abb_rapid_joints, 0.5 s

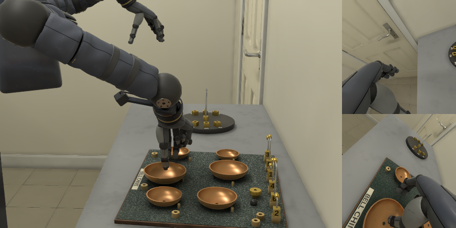R joints 66 119 -96 114 133 -46 -82, 265 -481 49, 0 0 -100, 65 76 0, 54, tips 15 16 125, 24 85 126, 6 85 125, -9 40 63, -22 40 57. L joints 94 39 -74 123 66 -98 78, 484 105 247, 0 0 -100, -100 0 0, 96, tips 15 12 123, 21 -106 124, 4 -106 125, -13 -107 122, -28 -104 102. Torso joints 699. Base. Camera -248 -1460 491, 45 85 -29, 88 -47 0
T_ROB_R: MoveAbsJ [65.8,118.6,-95.6,113.7,132.9,-46.3,-81.8], vmax, fine, tool0;
T_ROB_R: g_MoveTo 53.7;
T_ROB_R: Set_thumb [14.8,16.2,124.8];
T_ROB_R: Set_index [23.8,84.7,125.6];
T_ROB_R: Set_middle [6.2,85.1,125.5];
T_ROB_R: Set_ring [-9.5,39.9,62.8];
T_ROB_R: Set_little [-21.6,39.6,57.2];
T_ROB_L: MoveAbsJ [94.1,39.0,-74.1,122.6,65.7,-98.3,78.3], vmax, fine, tool0;
T_ROB_L: g_MoveTo 96.0;
T_ROB_L: Set_thumb [15.1,12.0,123.1];
T_ROB_L: Set_index [21.1,-105.7,124.2];
T_ROB_L: Set_middle [4.0,-106.2,125.3];
T_ROB_L: Set_ring [-12.5,-106.9,121.6];
T_ROB_L: Set_little [-28.1,-104.4,102.2];
Set_torso [699.3];
Set_base [0.0,0.0,0.0];

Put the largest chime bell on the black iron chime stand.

T_ROB_R: MoveAbsJ [66.1,119.5,-93.8,113.4,133.2,-49.2,-82.0], vmax, fine, tool0;
T_ROB_R: g_MoveTo 96.0;
T_ROB_R: Set_thumb [14.8,-11.8,123.8];
T_ROB_R: Set_index [23.9,105.6,124.5];
T_ROB_R: Set_middle [6.2,106.1,125.5];
T_ROB_R: Set_ring [-9.4,39.9,64.8];
T_ROB_R: Set_little [-21.5,39.6,59.2];
